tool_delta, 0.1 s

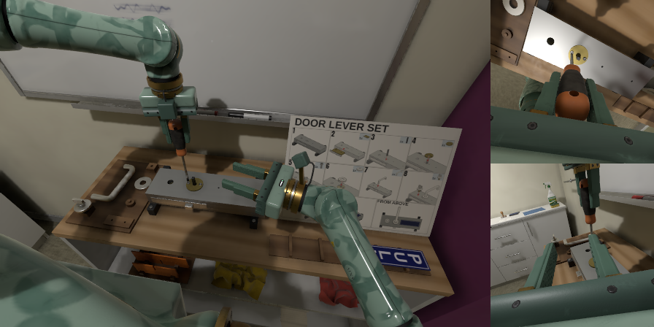R -23 361 338, -92 1 39, 39 -3 92, 44. L -160 339 446, -1 100 -2, 100 1 8, 32. Base. Camera 584, 1 69 72, 100 -1 0

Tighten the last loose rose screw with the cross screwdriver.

R500500500500500500500 L500499504500500500468 B500500500
